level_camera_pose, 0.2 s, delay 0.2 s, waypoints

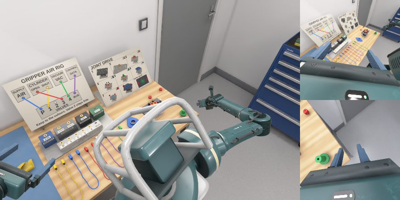R 364 945 905, -15 77 62, 97 -1 25, 42. L -334 533 289, 17 43 89, 94 21 -28, 110. Base. Camera 1818, 1 71 70, 100 -2 0
R591736476485577562597499525042 L417633322517543589594521472110 B500500500

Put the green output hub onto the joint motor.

R579735472484577561596499527042
